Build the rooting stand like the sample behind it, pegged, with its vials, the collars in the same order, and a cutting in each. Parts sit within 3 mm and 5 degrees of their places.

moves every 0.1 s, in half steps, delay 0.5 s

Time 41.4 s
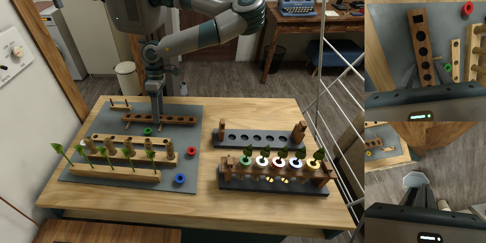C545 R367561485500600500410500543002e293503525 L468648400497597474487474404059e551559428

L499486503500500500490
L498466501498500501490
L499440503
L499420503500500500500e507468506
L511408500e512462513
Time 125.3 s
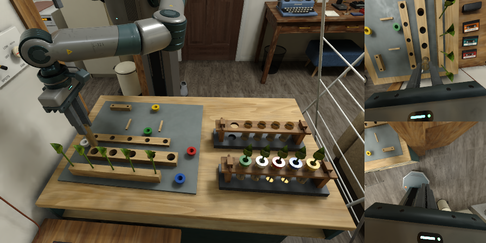C545 R366561485500600500410500543002e293503526 L419615358500600499491499400025e487559405

L641482519
L641480519
L641480519
L641480519e600492550
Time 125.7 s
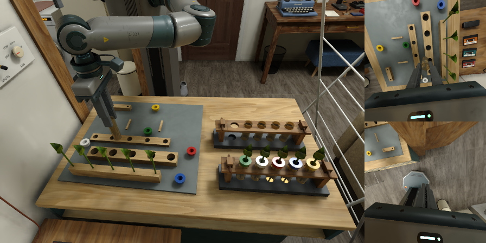C545 R367560485500600500410500543002e293502526 L441610360500600499491499400025e508558408

L639480519e593488555
L639480519
L639480519
L639482519
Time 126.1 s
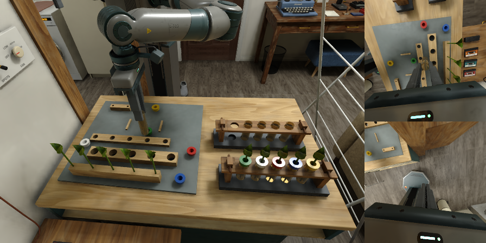C545 R367561485500600500410500543002e293502526 L465608363500600499491499400025e529558414

L640480517
L641480519
L641480519
L639482519
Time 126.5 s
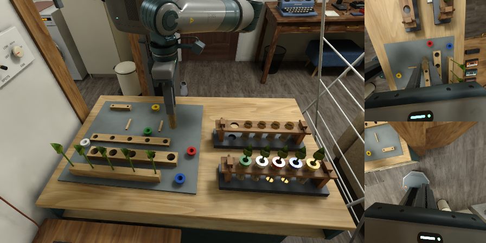C545 R367561485500600500410500543002e293502526 L489605366500600500491500400025e546556424

L630494519
L618516515
L590538514
L555554508
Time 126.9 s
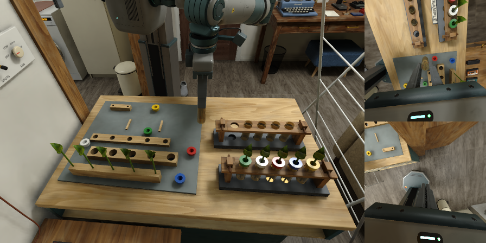C545 R367561485500600500410500543002e293502526 L513602369500600500491500400025e560556435

L526548505
L506528504
hold
hold
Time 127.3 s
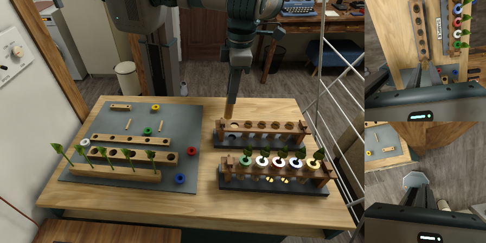C545 R367560485500600500410500543002e293502526 L535603371500600500491500400025e569555445

hold
hold
L501498502
hold
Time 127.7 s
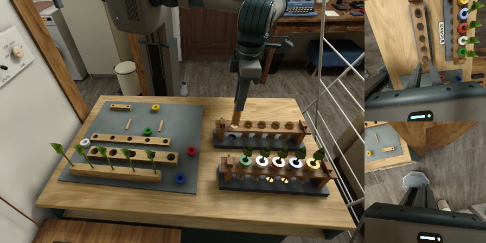C545 R367561485500600500410500543002e293503526 L540610372500600500491500400025e572557450

L499498503501500502500
L499500503501500504500
L498504501502500506500
L498508501502500506500
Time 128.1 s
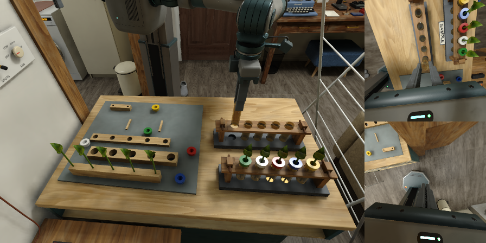C545 R367561485500600500410500543002e293502526 L540610372500600500491500400025e573557450

L498516501
L499526503
L499540503
L499556503
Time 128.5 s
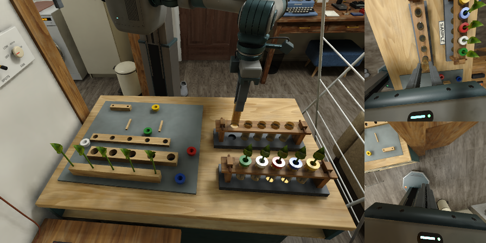C545 R367561485500600500410500543002e293502526 L540611372499600501491500400025e573557450

L499564503
L499564503
L499554503
L500542504
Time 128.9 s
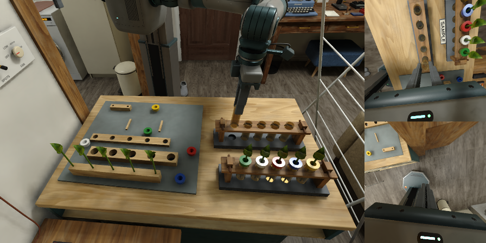C545 R367561485500600500410500543002e293502526 L540614372497600501491501400025e572557450

L500530504
L499524503
L499516503
hold
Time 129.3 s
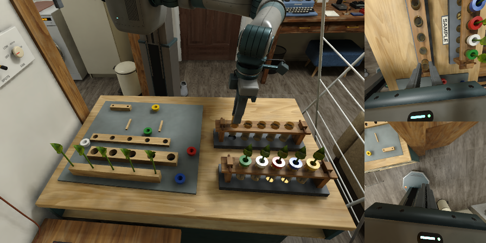C545 R367561485500600500410500543002e293502526 L540625372497600502491501400025e573559450

hold
hold
L499500503500500500511
hold
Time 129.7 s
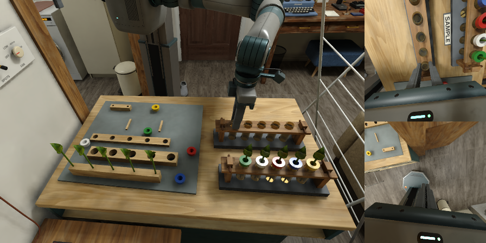C545 R367561485500600500410500543002e293502526 L540631372497600501491501400025e573560450

hold
hold
L499486503
L499466503
L492442507
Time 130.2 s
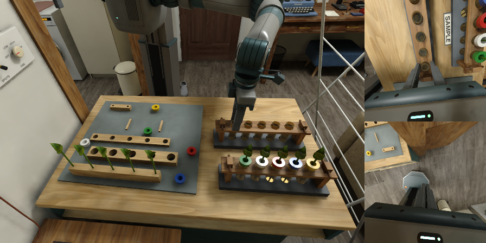C545 R367561485500600500410500543002e293502526 L540632372497600501491501400036e573560450

L478428515
L453440532
L421472549
L398504563501500497511
Re499502498 L387522567e494500490
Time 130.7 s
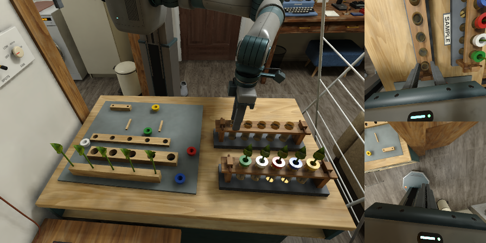C545 R367561485500600500410500543002e293503526 L540629372497600501491501400036e573560450

L383528569
L384528570500500500500
L383528573
L383528573500500500500
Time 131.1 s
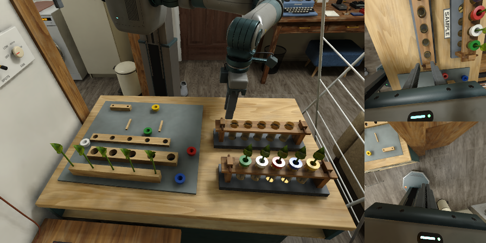C545 R367560485500600500410500543002e293502526 L531621377497600501491501400037e573558451

L382528571
L384528570500500500500
L384528570e447516444
L384528570
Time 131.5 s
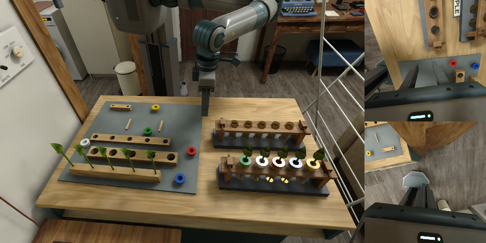C545 R367561485500600500410500543002e293502526 L512626388499600501491501400047e572559449

L384526570500500500500
L384526570499500498500
L396524563
L417518551
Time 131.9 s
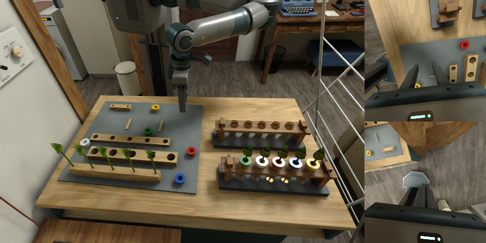C545 R367561485500600500410500543002e293502526 L490632401499600500491500400047e565562441

L445512535
hold
hold
hold
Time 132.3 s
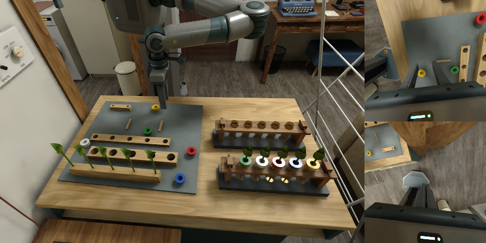C545 R367561485500600500410500543002e293502525 L470637412501600500491500400047e553566430

L499498503
hold
hold
hold
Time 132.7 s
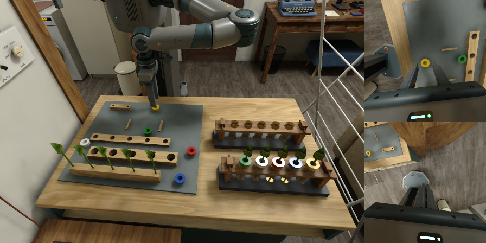C545 R367561485500600500410500543002e293502525 L464638416501600500491500400047e548568426

L499498503
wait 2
L499512503
L499526503
L499542503
L499546503
L499544503e493516499
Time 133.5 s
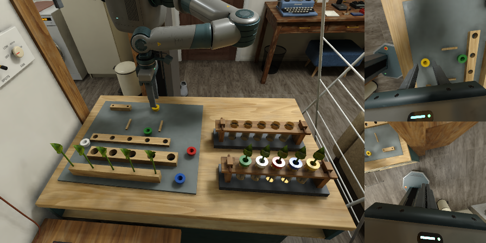C545 R367561485500600500410500543002e293502526 L463638416500600500491500400047e547568426

L499536503e495510498
L501522502
hold
hold
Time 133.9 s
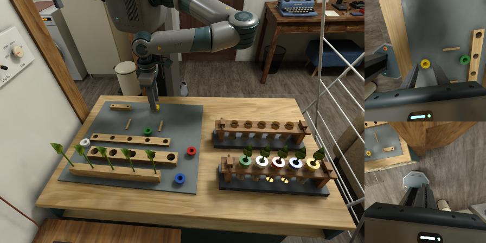C545 R367561485500600500410500543002e293502526 L463643416501600500491500400047e547570426

hold
L499498503500500500497
hold
L499498503500500500497
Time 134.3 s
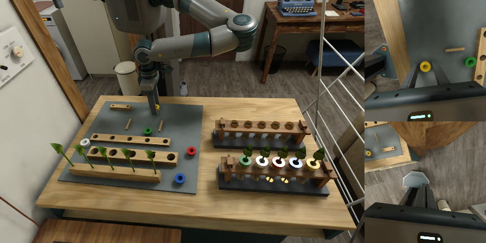C545 R367561485500600500410500543002e293502526 L463649416500600500491500400047e547572426

hold
L501498502500500500497
hold
L501498502500500500497
L499498503
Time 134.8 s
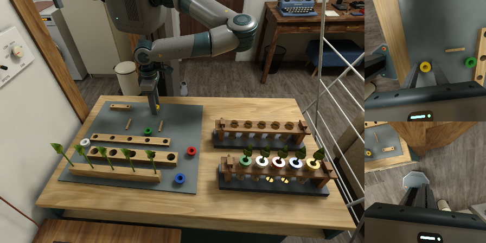C545 R367561485500600500410500543002e293502526 L463649416500600500491500400044e547572426

L499498503500500500497
hold
L499494503500500500497
L499476503
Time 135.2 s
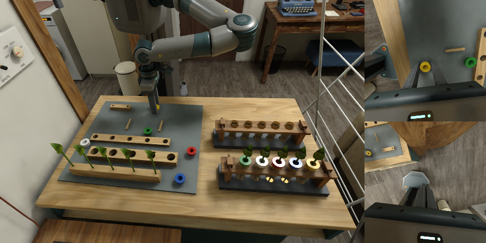C545 R367561485500600500410500543002e293502526 L463649416500600500491500400035e547572426

L501454502
L504430500
L512418497
L538422487
L569436474
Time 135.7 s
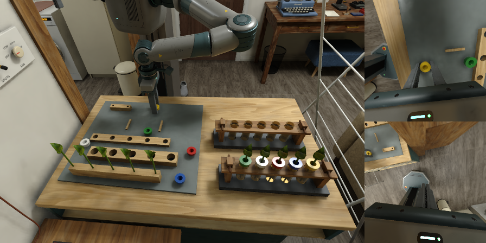C545 R367561485500600500410500543002e293502526 L463649416500600500491501400034e547572426

L601456462
L620472456
L630480452
L631484451
